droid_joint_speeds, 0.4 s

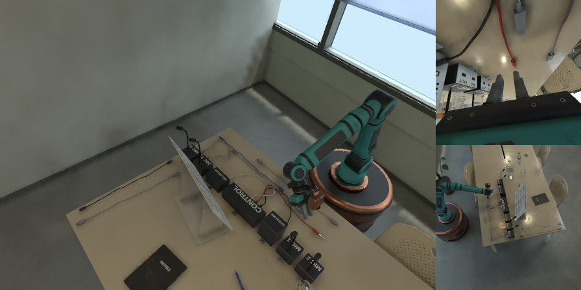R joints -2 18 96 43 72 -108, 802 173 832, -3 65 -76, -100 -6 -1, 22. Base. Camera 1573 468 1929, -42 -57 -71, -84 53 7

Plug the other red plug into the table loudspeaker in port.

[-0.03, 0.02, 0.00, 0.00, 0.08, -0.14, 0.80, 0.000, 0.000, 0.000]
